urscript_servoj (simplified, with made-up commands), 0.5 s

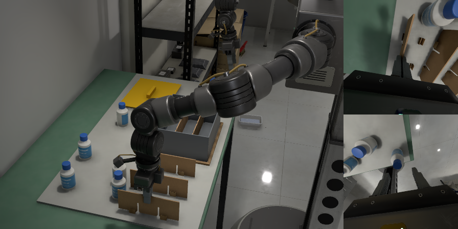R joints 100 39 -116 126 -70 7 -5, 374 -261 987, -21 0 -98, -1 -100 0, 59. L joints 91 65 -117 71 -64 8 -81, 472 618 918, 0 0 -100, 1 -100 0, 2. Torso joints 825. Base. Camera 140 1561 1824, 23 -82 -52, -96 -28 2
right: servoj([1.7476, 0.6757, -2.0265, 2.2038, -1.2278, 0.1230, -0.0809])
right: rq_move(117)
left: servoj([1.5821, 1.1326, -2.0499, 1.2452, -1.1222, 0.1473, -1.4106])
left: rq_move(251)
set_torso([0.825])
set_base([0.000, 0.000, 0.0000])

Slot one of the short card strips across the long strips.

right: servoj([1.7459, 0.6766, -2.0274, 2.2024, -1.2270, 0.1213, -0.0833])
left: servoj([1.8258, 1.1730, -2.0549, 1.4098, -1.3388, 0.1346, -1.3289])
left: rq_move(254)
set_base([0.000, 0.000, -0.0002])
